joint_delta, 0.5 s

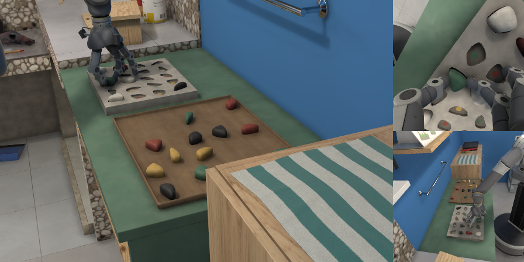R joints -23 56 -30 98 31 44 -34, 621 4 53, 0 0 -100, 99 -13 0, 32, tips 0 -29 176, 30 94 177, 0 26 178, -30 94 176. Torso joints 887. Base. Camera -622 -1006 628, 78 44 -45, 46 -88 -5

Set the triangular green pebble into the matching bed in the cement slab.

R498499500500493500495512t500495500i500503499m500507500r500503499 B500500500
